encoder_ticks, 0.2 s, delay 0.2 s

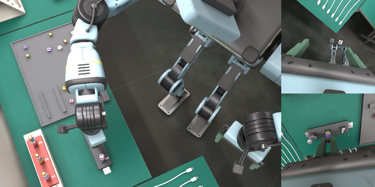R joints 132 12 -107 62 -73 82 -108, 629 -87 902, 0 0 -100, -42 -91 0, 14. L joints 7 132 40 114 128 -82 45, 426 284 1056, 0 0 -100, 0 -100 0, 110. Torso joints 352. Base. Camera 833 216 2099, -32 -22 -92, -64 76 4
3555,2184,830,2756,1215,2986,823,14,2122,3554,2506,3351,3503,1120,2563,110,352,0,0,2048

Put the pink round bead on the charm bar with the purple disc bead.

3547,2182,829,2754,1210,2979,823,11,2122,3554,2506,3350,3503,1120,2563,110,352,0,0,2048
